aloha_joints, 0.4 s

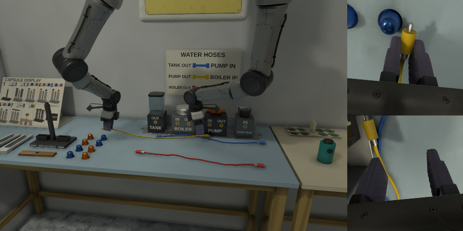R joints 13 4 -60 70 7 -82 138, 326 -19 69, 3 -18 -98, -99 -15 0, 54. L joints -2 40 -28 75 28 -61 108, 320 455 59, 0 19 -98, 100 -1 0, 15. Torso joints 661. Base. Camera -822 -46 549, 93 13 -34, 13 -99 -1
[-0.036, 0.690, -0.494, 1.306, 0.481, -1.067, 1.891, 0.16, 0.234, 0.071, -1.052, 1.230, 0.119, -1.433, 2.415, 0.57, 0.661, 0.000, 0.000, 0.000]

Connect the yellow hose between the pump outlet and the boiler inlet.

[-0.036, 0.689, -0.495, 1.304, 0.481, -1.066, 1.890, 0.00, 0.285, -0.061, -1.053, 1.064, 0.176, -1.317, 2.387, 0.57, 0.662, 0.000, 0.000, 0.000]
